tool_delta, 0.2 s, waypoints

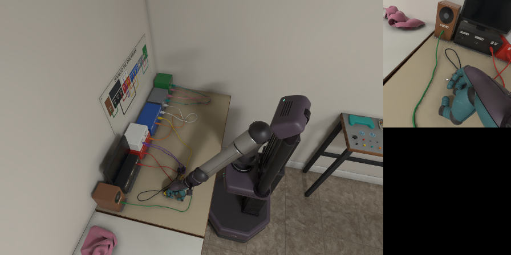R -92 1206 478, -12 93 -35, -96 -1 29, 9, tips 18 30 106, 18 64 108, 6 43 74, -10 40 66, -21 39 60. Base. Camera 1220, 0 78 63, 100 0 0

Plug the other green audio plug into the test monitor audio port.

R493506494503500493501t500500500i500500500m500500500r500500499l500500500 B500500500
